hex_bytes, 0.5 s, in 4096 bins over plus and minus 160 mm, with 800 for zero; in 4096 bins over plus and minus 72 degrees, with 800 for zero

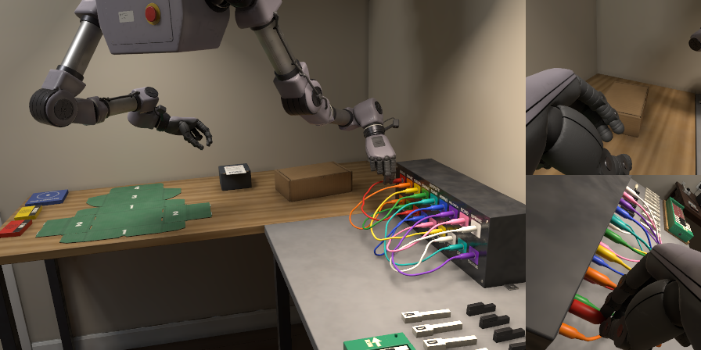R 356 458 1382, 8 100 0, 6 0 -100, 0, tips 14 38 124, 21 53 125, 5 51 126, -12 42 57, -28 39 52. L -212 344 1518, 61 75 -27, -60 21 -77, 22, tips 15 -28 124, 22 -65 125, 5 -66 125, -11 -40 66, -27 -38 59. Base. Camera 596, -2 29 96, 100 6 0

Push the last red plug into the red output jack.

82C7F87F4800800800FFF800800800800800800800800800800800800800800800800800800800800800C47800800800800800800800800800800800800800800800800800800
